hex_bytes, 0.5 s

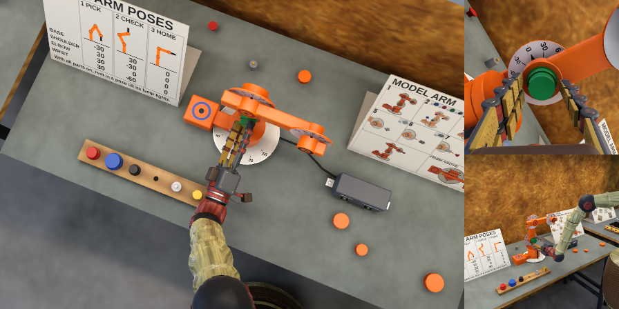R 32 1263 283, 37 0 93, 37 -92 -14, 52. Base. Camera 1417, 0 99 17, 100 0 0

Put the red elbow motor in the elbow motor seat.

89D7BD6118657AE7ED9B6800800800
